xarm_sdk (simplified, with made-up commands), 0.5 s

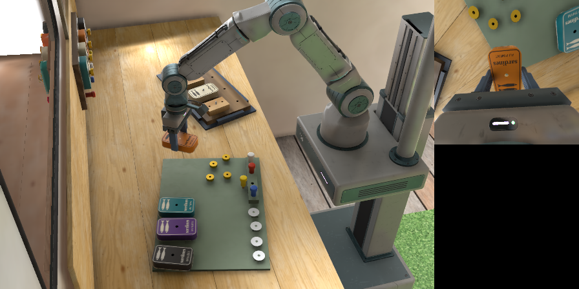R 596 -40 113, 0 0 -100, 56 83 0, 59. Base. Camera 767 1180 1174, -17 -73 -66, -97 24 -1
arm.set_servo_cartesian([596.0, -39.9, 112.7, -180.0, -0.2, 146.0])
arm.set_gripper_position(460)
base.move(0.0, 0.0, 0.0)

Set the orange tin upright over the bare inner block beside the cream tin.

arm.set_servo_cartesian([554.2, -161.8, 112.7, -180.0, -0.1, 161.9])
arm.set_gripper_position(442)
base.move(-0.1, 0.0, 0.0)
